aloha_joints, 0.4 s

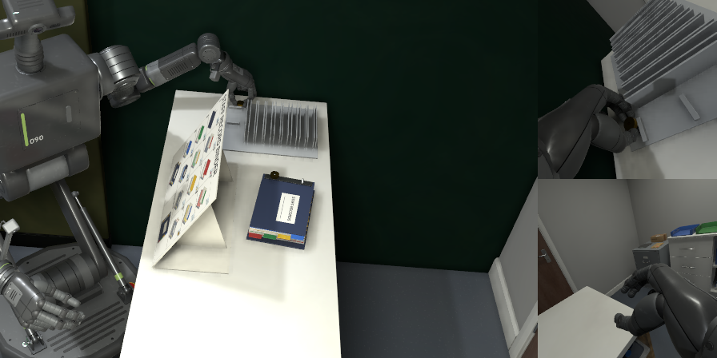R joints 96 67 -99 113 14 -24 132, 587 -207 202, 46 71 -53, 89 -35 29, 35, tips 15 22 124, 24 72 125, 7 72 125, -10 40 66, -21 39 60. L joints -35 17 88 117 49 -83 -4, 36 652 20, -5 3 -100, -59 -81 0, 16, tips 16 -32 124, 24 -63 125, 6 -64 125, -10 -41 63, -21 -40 56. Torso joints 233. Base. Camera 1427 -524 1383, -53 51 -68, 63 77 9
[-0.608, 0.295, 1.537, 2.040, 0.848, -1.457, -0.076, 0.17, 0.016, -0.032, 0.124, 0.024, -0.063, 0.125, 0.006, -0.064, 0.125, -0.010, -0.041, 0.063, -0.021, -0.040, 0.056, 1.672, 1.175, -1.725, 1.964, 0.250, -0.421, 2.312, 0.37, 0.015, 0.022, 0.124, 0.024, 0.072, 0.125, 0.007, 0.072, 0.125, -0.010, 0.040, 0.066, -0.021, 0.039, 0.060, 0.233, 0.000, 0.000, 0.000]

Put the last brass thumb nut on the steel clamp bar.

[-0.635, 0.332, 1.586, 2.067, 0.886, -1.515, -0.043, 0.01, 0.016, -0.050, 0.118, 0.022, -0.054, 0.122, 0.006, -0.052, 0.120, -0.010, -0.041, 0.059, -0.021, -0.041, 0.054, 1.672, 1.175, -1.725, 1.964, 0.250, -0.421, 2.312, 0.36, 0.015, 0.022, 0.124, 0.023, 0.072, 0.125, 0.007, 0.072, 0.125, -0.010, 0.041, 0.065, -0.021, 0.039, 0.060, 0.233, 0.000, 0.000, 0.000]
